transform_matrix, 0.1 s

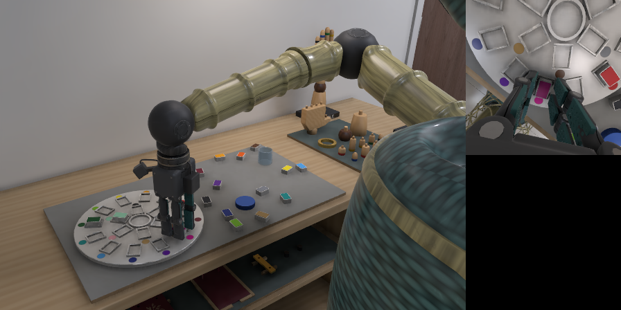R 545 185 45, 0 0 -100, 58 -82 0, 30. Camera -166 452 578, 78 -44 -44, -49 -87 0
matrix: 0.816 0.579 0.002 0.545 0.579 -0.816 0.003 0.185 0.004 -0.001 -1.000 0.045; gripper: 0.030

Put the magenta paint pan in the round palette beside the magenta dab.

matrix: 0.816 0.578 0.003 0.545 0.578 -0.816 0.004 0.183 0.004 -0.001 -1.000 0.055; gripper: 0.035
